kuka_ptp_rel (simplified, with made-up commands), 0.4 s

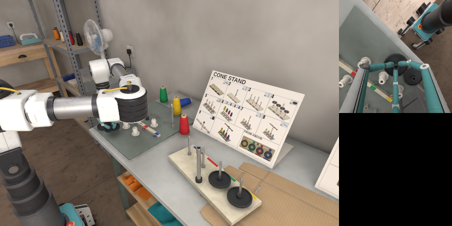R joints 91 41 -86 115 -92 93 151, 427 -82 58, 0 0 -100, -23 97 0, 14, tips 0 -11 199, 13 8 199, -11 7 199. Torso joints 286. Base. Camera 73 -961 630, 55 67 -50, 75 -66 -6

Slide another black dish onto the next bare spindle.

PTP_REL {A1 1.91, A2 10.92, A3 0.70, A4 -1.25, A5 2.06, A6 1.31, A7 -14.01}
GRIP(0.0)
